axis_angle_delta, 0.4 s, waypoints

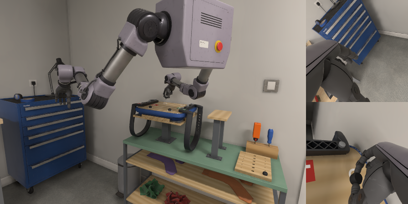R 633 -374 1044, 5 9 -99, 95 -31 2, 10, tips 15 27 108, 22 61 110, 5 44 69, -11 41 62, -27 38 56. L 592 424 1066, 0 0 -100, -100 0 0, 96, tips 15 12 123, 26 -105 124, 5 -106 125, -16 -106 122, -40 -102 103. Base. Camera -519 555 1263, 81 -55 -17, -56 -83 2

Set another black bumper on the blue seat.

right position: 3.6 -4.2 -3.2; rotation: -0.55 0.34 -0.77 9.5; gripper: 0.6; thumb: 0.1 0.3 -0.1; index: 0.0 -0.3 -0.1; middle: 0.0 0.0 0.0; ring: 0.0 0.0 0.0; little: 0.0 0.0 0.0
left position: 0.0 0.0 0.0; rotation: -0.81 0.56 -0.16 0.1; thumb: 0.0 0.0 0.0
base: 0.0 0.0 0.0
